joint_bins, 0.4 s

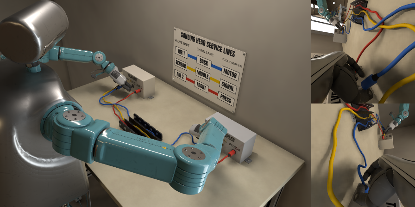R joints 84 59 -93 89 115 -32 -92, 588 -267 30, 55 0 -84, 0 100 0, 4, tips 17 33 107, 18 61 108, 6 43 74. L joints 78 60 -84 89 111 -36 -91, 588 271 31, 55 0 -84, 0 100 0, 5, tips 18 -32 106, 18 -61 108, 7 -44 74. Torso joints 256. Base. Camera -93 -777 774, 53 64 -56, 77 -64 0

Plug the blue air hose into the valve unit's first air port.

128 128 128 128 128 128 128 9 128 125 128 129 122 128 128 128 128 128 128 128 128 128 128 128 0 128 126 128 128 133 128 128 128 128 128 128 128 128
